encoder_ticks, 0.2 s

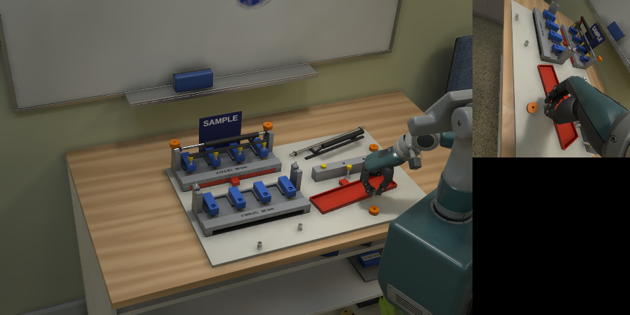R joints 106 99 -115 129 82 -51 -1, 384 -303 70, -5 -4 -100, 85 52 -6, 3, tips 15 37 124, 24 58 125, 6 53 125, -10 41 61, -21 40 56. Torso joints 576. Camera -320 953 1197, 56 -57 -60, -69 -72 4
3255,3176,735,3513,2979,1473,2038,3,15,37,124,24,58,125,6,53,125,-10,41,61,-21,40,56,576

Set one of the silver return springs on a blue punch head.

3260,3038,759,3524,2854,1408,2383,0,16,42,123,23,55,124,6,52,124,-10,41,61,-21,39,56,576
